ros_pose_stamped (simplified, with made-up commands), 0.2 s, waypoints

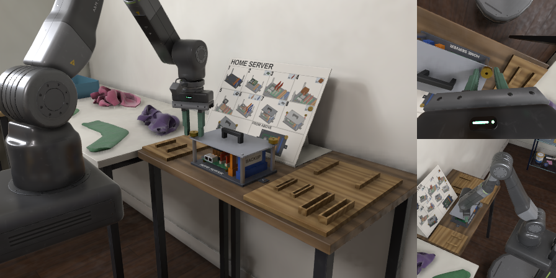R 486 70 104, 0 0 -100, -52 86 0, 33. Base. Camera -114 -820 446, 56 76 -32, 80 -60 -2
pose: {position: {x: 0.4864, y: 0.0698, z: 0.1038}, orientation: {x: -0.269, y: 0.963, z: 0.000, w: 0.000}}
gripper: {position: 0.0331}
base: {forward: 0.0000, left: 0.0000, turn_left: 0.000}

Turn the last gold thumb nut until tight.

pose: {position: {x: 0.4860, y: 0.0698, z: 0.1039}, orientation: {x: -0.352, y: 0.936, z: 0.000, w: 0.000}}
gripper: {position: 0.0401}
base: {forward: -0.0001, left: 0.0001, turn_left: 0.000}
